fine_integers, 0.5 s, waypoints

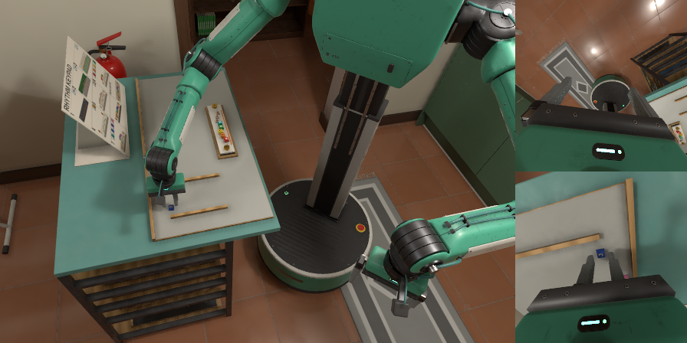R 556 -405 47, 0 0 -100, 65 -76 0, 27. L 630 245 303, 0 1 -100, 0 -100 -1, 110. Base. Camera 1039 115 1063, -57 -26 -78, -48 87 6
55616,-40513,4652,29439,10949,11,2676,62957,24548,30312,-31365,28,37,11000,0,0,0

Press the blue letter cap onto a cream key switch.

55588,-40464,2279,29470,10961,-22,2376,62958,24547,30309,-31373,25,43,11000,0,1,1
